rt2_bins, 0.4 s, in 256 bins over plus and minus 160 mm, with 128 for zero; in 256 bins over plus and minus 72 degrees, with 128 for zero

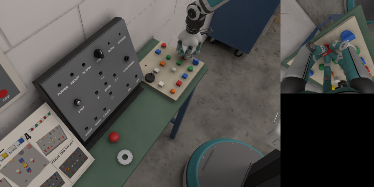R 587 -119 26, 0 0 -100, 1 100 0, 9, tips 0 -12 144, 20 -5 147, 7 11 144, -7 11 144, -20 -6 147. Base. Camera 341 665 831, 30 -47 -83, -82 -58 4

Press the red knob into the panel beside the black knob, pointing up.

0 120 152 172 128 128 128 255 128 128 128 128 128 128 128 128 128 128 128 128 128 128 128 128 128 128
